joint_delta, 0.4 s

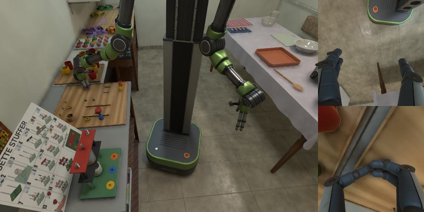R joints 82 9 59 -38 -41 -118, 96 -681 8, 0 0 -100, 52 85 0, 2, tips 0 -11 129, 12 8 131, -12 8 131. L joints 47 -18 90 -28 -100 -45, 170 390 24, 0 0 -100, -100 0 0, 126, tips 0 75 145, 12 -74 147, -12 -74 147. Torso joints 816. Base. Camera 941 119 809, -69 -19 -70, -25 97 -2

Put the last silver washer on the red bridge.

R445425680563413411499t500501500i500500499m500498499 B500500500
